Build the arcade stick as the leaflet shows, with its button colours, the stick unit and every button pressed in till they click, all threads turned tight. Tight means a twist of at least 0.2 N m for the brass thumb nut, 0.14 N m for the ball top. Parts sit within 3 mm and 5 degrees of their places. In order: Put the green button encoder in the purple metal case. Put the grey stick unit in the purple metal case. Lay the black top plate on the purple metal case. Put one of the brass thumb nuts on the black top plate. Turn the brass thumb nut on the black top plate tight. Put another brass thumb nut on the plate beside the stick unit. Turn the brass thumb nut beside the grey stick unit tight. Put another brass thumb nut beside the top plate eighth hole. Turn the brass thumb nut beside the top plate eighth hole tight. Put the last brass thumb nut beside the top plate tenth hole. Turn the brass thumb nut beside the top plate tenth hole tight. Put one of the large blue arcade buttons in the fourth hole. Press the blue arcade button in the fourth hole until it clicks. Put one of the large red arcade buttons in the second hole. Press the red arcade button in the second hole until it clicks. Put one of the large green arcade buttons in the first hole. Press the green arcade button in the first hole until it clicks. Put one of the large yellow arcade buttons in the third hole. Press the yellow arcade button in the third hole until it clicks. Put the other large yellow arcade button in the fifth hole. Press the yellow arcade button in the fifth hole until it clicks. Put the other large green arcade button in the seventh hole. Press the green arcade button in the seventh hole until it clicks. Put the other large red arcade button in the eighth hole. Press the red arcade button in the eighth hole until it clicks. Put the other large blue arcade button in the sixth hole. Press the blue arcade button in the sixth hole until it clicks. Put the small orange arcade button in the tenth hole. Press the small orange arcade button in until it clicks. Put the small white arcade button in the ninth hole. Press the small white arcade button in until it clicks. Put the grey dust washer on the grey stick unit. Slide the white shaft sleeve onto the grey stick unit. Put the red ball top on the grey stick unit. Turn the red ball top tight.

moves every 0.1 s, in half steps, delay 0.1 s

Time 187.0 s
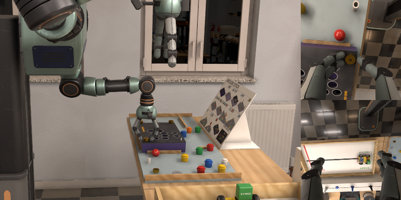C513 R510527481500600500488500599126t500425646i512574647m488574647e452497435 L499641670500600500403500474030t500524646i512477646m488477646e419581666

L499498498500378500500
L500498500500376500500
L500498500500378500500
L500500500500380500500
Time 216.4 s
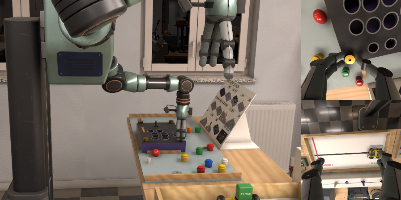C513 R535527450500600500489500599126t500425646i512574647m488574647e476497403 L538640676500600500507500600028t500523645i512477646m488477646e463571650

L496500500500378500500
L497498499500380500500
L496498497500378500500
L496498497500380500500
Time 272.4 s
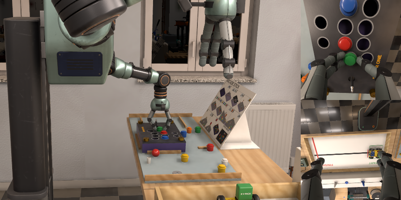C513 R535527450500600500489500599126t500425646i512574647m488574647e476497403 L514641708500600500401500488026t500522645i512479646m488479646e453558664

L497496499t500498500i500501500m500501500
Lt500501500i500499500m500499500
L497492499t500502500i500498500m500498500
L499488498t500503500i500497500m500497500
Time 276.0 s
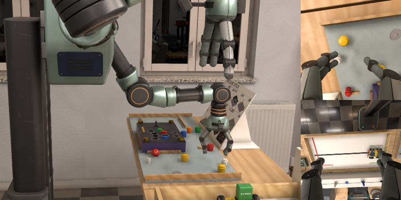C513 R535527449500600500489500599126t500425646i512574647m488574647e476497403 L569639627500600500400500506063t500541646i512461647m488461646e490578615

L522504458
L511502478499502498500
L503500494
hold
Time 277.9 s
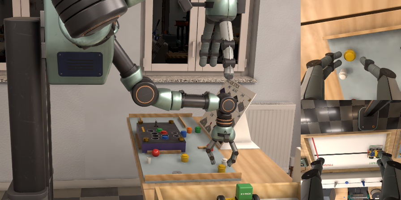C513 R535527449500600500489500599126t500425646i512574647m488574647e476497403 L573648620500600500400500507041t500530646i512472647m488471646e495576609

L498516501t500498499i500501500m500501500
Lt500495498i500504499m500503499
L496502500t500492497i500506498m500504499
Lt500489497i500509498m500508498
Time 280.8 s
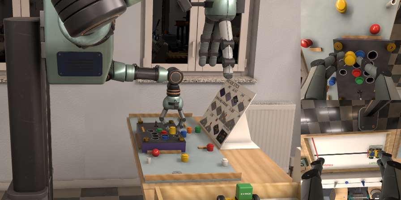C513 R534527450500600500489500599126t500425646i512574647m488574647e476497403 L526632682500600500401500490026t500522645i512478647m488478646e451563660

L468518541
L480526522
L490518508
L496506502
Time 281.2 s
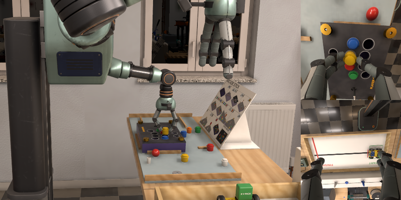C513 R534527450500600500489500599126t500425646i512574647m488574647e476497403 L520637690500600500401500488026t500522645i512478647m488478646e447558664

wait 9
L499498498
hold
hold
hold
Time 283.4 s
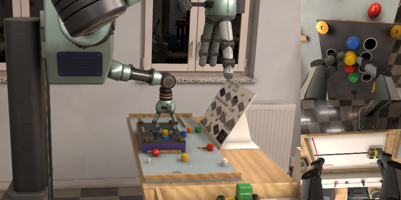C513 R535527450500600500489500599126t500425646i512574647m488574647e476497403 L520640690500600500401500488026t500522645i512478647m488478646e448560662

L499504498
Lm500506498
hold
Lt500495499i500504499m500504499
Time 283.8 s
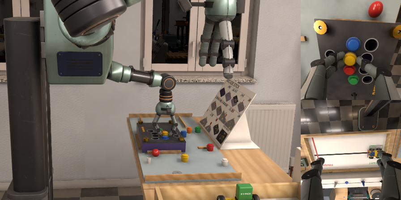C513 R535527450500600500489500599126t500425646i512574647m488574647e476497403 L520641690500600500401500488026t500522645i512478647m488478646e448562661

Lt500498500i500501500m500501500
L497496499t500501500i500499500m500499500
L497492499t500502500i500498500m500497500
L498488501t500503500i500496500m500496500
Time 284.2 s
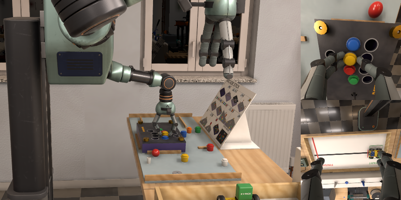C513 R535527450500600500489500599126t500425646i512574647m488574647e476497403 L520641690500600500401500488029t500523646i512477647m488477646e448561661

L503476501501500493500t500504500i500496500m500495500
L508466502501500486500t500508500i500493500m500493500
L527470503502500478500
L544484505502500474500
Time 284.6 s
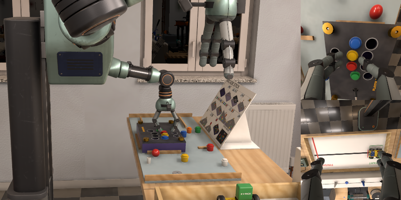C513 R535527450500600500489500599126t500425646i512574647m488574647e476497403 L521636691507600501401507488040t500529646i512472647m488472646e446558664

L536504503501500481500
L514516501
L500524500
L497520499
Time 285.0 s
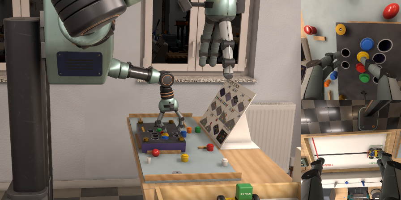C513 R535527450500600500489500599126t500425646i512574647m488574647e476497403 L528637691517599502402517488046t500532646i512469647m488469646e446558664

L497516499
L498516501
hold
Lt500502501
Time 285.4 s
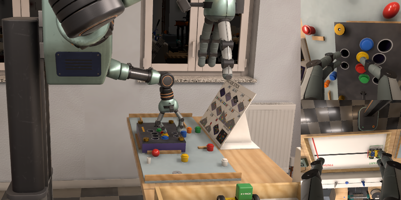C513 R534527449500600500489500599126t500425646i512574647m488574647e476496403 L527638691516599502402516488044t500530645i512469647m488469646e447559663

L502512499500500500500t500507501i500496499m500496500
L505498493498500513500t500513501i500491500m500491500
L507484480496500525500t500515501i500492500m500492500
L515478453497502524500
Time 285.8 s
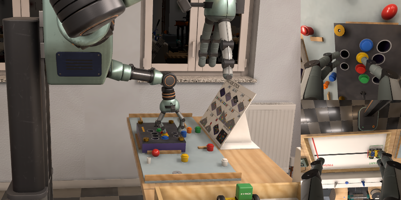C513 R534527449500600500489500599126t500425646i512574647m488574647e476497403 L528637690509600501401509488057t500538645i512464647m488464647e449561662

L518482426499502514500t500502500
L521490402499504507500t500497500
L523494389501506502500
L525502388500506500500
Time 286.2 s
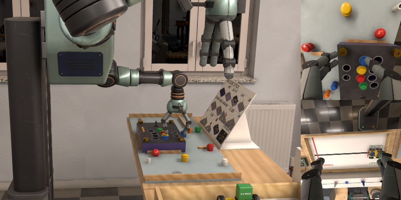C513 R535527450500600500489500599126t500425646i512574647m488574647e476496403 L532635674499600500400499491065t500542646i512461647m488461646e455567655

L526512394500504500500
L524520407500504500500
L519522423
L514520442498502501500
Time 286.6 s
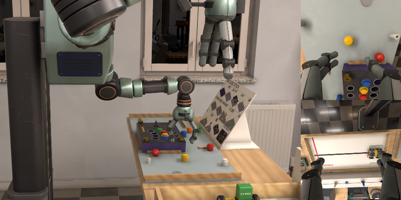C513 R535527449500600500489500599126t500425646i512574647m488574647e476496403 L537638654500600501400500494063t500541646i512461647m488461646e459578642

L508514457497502499500
L502508478499502498500
L499502494
hold
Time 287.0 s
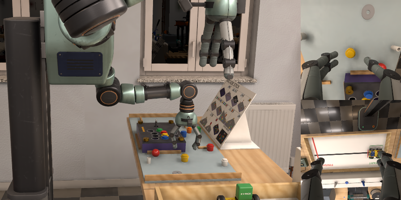C513 R535527449500600500489500599126t500425646i512574647m488574647e476497403 L539640646500600500400500495063t500541646i512461647m488461646e461582634

hold
hold
hold
hold
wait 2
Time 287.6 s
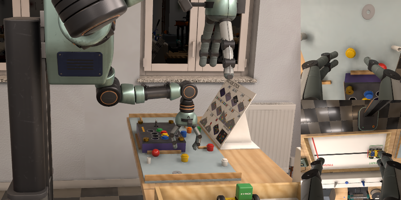C513 R535527449500600500489500599126t500425646i512574647m488574647e476497403 L539640646500600500400500495063t500541646i512461647m488461646e461582634

L496500502
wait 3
L496518502t500492500i500508500m500508500
L496536502t500488500i500512500m500512500
L496548500t500488500i500512500m500512500
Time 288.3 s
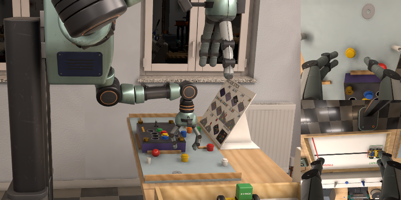C513 R535527449500600500489500599126t500425646i512574647m488574647e476497403 L539642646500600500400500495061t500540646i512462647m488462647e461582634

L498544501t500488500i500513500m500512500
L498532501t500487500i500513500m500512500
L498514501t500497499i500502499m500502499
L498504501t500493498i500505498m500505499
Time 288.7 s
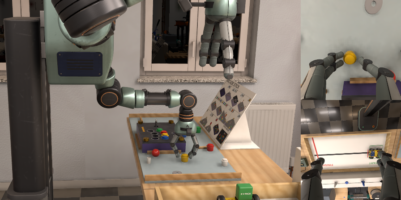C513 R535527450500600500489500599126t500425646i512574647m488574647e476497403 L539651646500600500400500495031t500524646i512477647m488477647e462583631

Lt500490496i500507497m500506498
Lt500489497i500509498m500508498
Lm500508498
hold
L498500501501500502500
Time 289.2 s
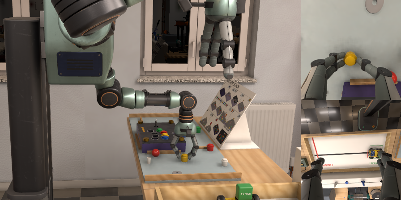C513 R535527449500600500489500599126t500425646i512574647m488574647e476497403 L539651646500600500400500495026t500522645i512479646m488479646e462583631

hold
L497500499500500500500
hold
hold
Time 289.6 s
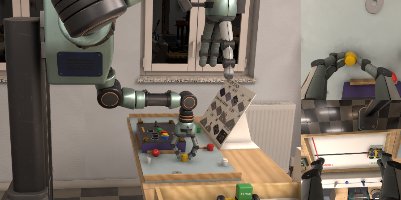C513 R535527449500600500489500599126t500425646i512574647m488574647e476497403 L539651646500600500400500495026t500522645i512479646m488479646e462583630

hold
L493478508
L487456518
L475442541
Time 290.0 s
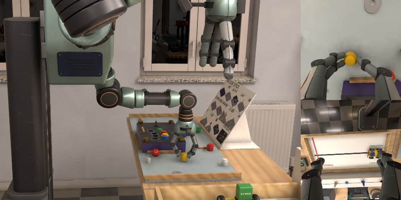C513 R535527449500600500489500599126t500425646i512574647m488574647e476497403 L538649647500600500400500495026t500522645i512479646m488479646e461583631

L461440565500498500500
L447440586500496500500
L440444599
L436462604497496499500
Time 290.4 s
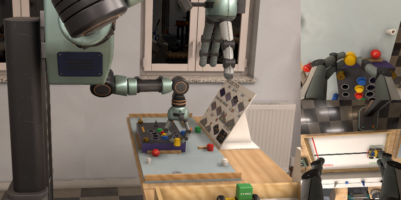C513 R535527449500600500489500599126t500425646i512574647m488574647e476497403 L530637661500600501400500494026t500522645i512479646m488479646e453575646

L435478609497496499500
L432490613500496500500
L433494610500496500500
L434498605500496500500
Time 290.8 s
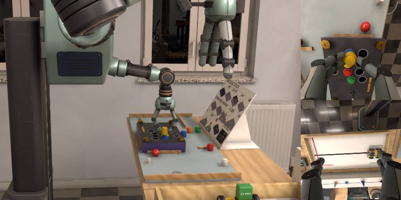C513 R534527450500600500489500599126t500425646i512574647m488574647e476497403 L517633683500600500400500491026t500522645i512479646m488479646e443557665

L440498597500496500500
L449502581
L457508567500498500500
L473518542
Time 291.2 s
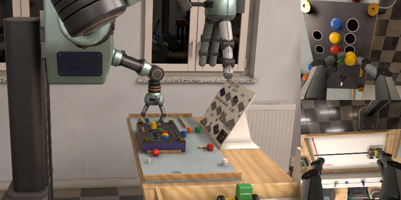C513 R534527450500600500489500599126t500425646i512574647m488574647e476497403 L506633702500600499401500489026t500522645i512479646m488479646e440543672

L483522523
L492516507
hold
hold
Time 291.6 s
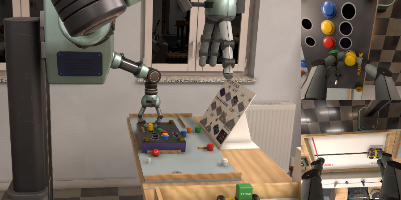C513 R535527450500600500489500599126t500425646i512574647m488574647e476496403 L503637707500600499401500488026t500522645i512479646m488479646e440545671

L497498499
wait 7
L499498498
hold
hold
L500500500
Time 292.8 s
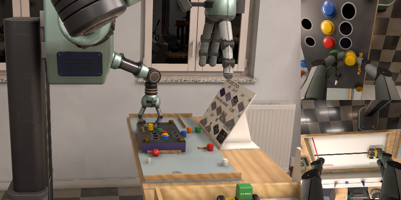C513 R534527450500600500489500599126t500425646i512574647m488574647e476496403 L503637707500600500401500488026t500522645i512479646m488479646e440546671

L502502499
L500504500
L498506501
L497506504
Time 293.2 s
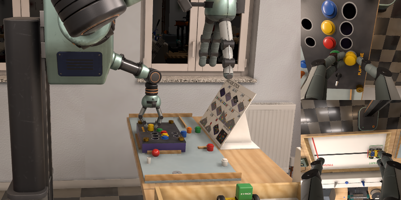C513 R534527450500600500489500599126t500425646i512574647m488574647e476496403 L504638707500600499401500488026t500522645i512479646m488479646e441547670

hold
L498508501
L498514496
L498514496
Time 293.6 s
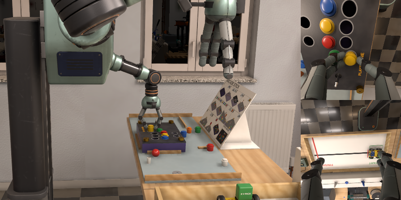C513 R534527450500600500489500599126t500425646i512574647m488574647e476496403 L503639707500600499401500488026t500522645i512479646m488479646e441549669

hold
hold
hold
Lt500495498i500504499m500504499
L499496498t500499500i500501500m500501500
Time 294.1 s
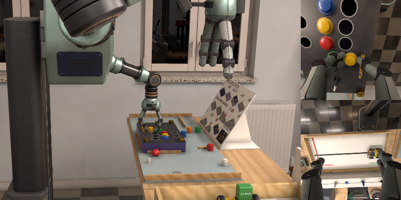C513 R534527450500600500489500599126t500425646i512574647m488574647e476496403 L503641707500600500401500488026t500522645i512479646m488479646e442550668

Lt500502500i500498500m500498500
Lt500503500i500497500m500497500
Lt500503500i500496500m500496500
Lt500507500i500492500m500492500
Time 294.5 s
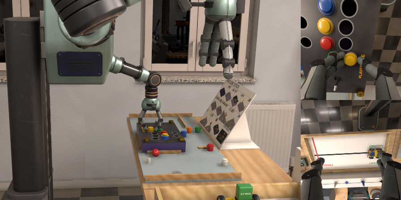C513 R534527450500600500489500599126t500425646i512574647m488574647e476496403 L503641707500600500401500488030t500524645i512478647m488477646e442550669

hold
Lt500505500m500493501
L500498500i500497500m500493501
Li500497500m500492501
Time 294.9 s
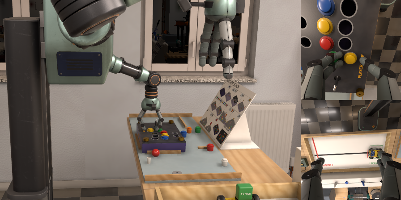C513 R534527450500600500489500599126t500425646i512574647m488574647e476496403 L503641707500600500401500488041t500531645i512471646m488473646e442550669

L500496500i500497500m500492501
L500492500i500497500m500491501
L503482501502500495500i500497500
L507470501504500486500m500492501
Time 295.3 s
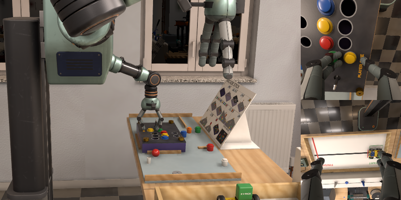C513 R534527450500600500489500599126t500425646i512574647m488574647e476496403 L503640707500600500401500488045t500532645i512470646m488471646e441550669

L522464502505500479500
L536476503503500476500i500501500m500502500
L539492504502500478500m500505499
L523510504
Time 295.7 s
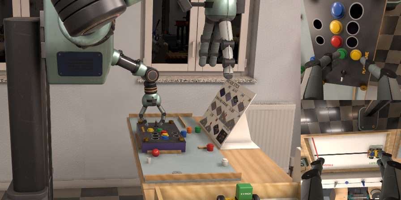C513 R534527450500600500489500599126t500425646i512574647m488574647e476496403 L508635708512599502401512488049t500532645i512468646m488464647e438541673

L505520502500500496500m500503500
L498522501
L497518499
hold
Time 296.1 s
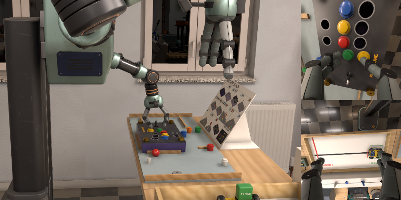C513 R535527450500600500489500599126t500425646i512574647m488574647e476496403 L511638708517599502402517488045t500531645i512469646m488469647e439545671

Lt500502501
hold
Lt500504502
L504506498498500505500t500513502i500492500m500492500
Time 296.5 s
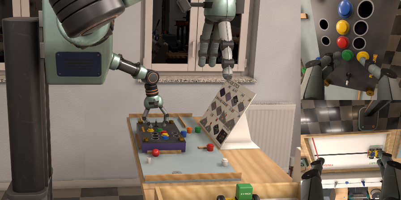C513 R534527449500600500489500599126t500425646i512574647m488574647e476496403 L511638708516599503402517489044t500530644i512469646m488469647e440546670

L512490493497500520500t500516502
L529480482497502527500t500517501
L550476470498506522500t500507500
L566482459500510512500t500498499m500498500
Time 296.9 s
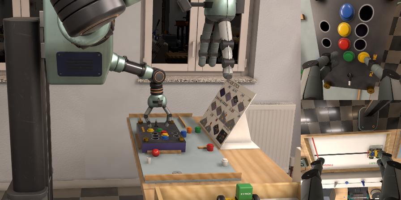C513 R534527450500600500489500599126t500425646i512574647m488574647e476496403 L514636707505600501401505489064t500544646i512462646m488462647e446552668

L576486451500512504500t500495499
L573490450500512500500
L560494460502510499500t500498500
L539498476
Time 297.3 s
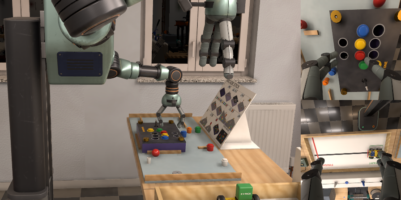C513 R535527450500600500489500599126t500425646i512574647m488574647e476496403 L528634698500600500400500497064t500542645i512461646m488461647e459561661

L518498490500502500500
hold
L497498499
hold
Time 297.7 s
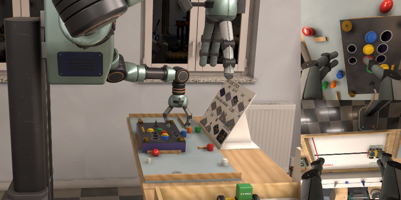C513 R535527450500600500489500599126t500425646i512574647m488574647e476497403 L534633695500600500400500499063t500541645i512461646m488461647e464563658

hold
hold
B498505497
B496513492
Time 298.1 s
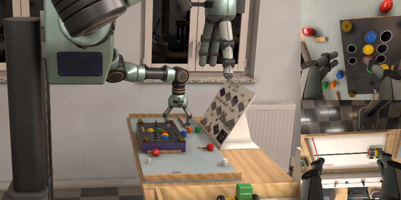C513 R535527450500600500489500599126t500425646i512574647m488574647e476497403 L534633694500600500400500499063t500541645i512461646m488461647e464563658

B493523486
B490532480
B486542474
B484549469
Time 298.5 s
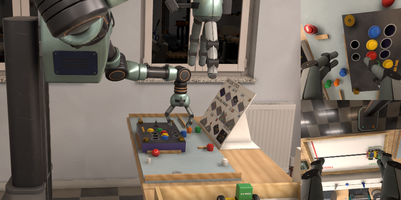C513 R527528454499600500493500600126t500425646i512574647m488574647e468497410 L537633699500600501400500504063t500541645i512461646m488461647e464563665

B482557465
B481562461
B480565460
B480567458
